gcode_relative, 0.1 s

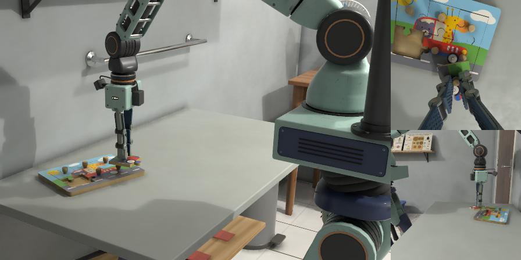R 579 13 833, 0 -1 -100, 23 -97 1, 14. Base. Camera -263 1051 1303, 49 -82 -30, -85 -52 3

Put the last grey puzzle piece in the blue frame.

G91 G1 X9.4 Y14.3 Z0.0 A-0.1 B0.0 C8.4 S7.6
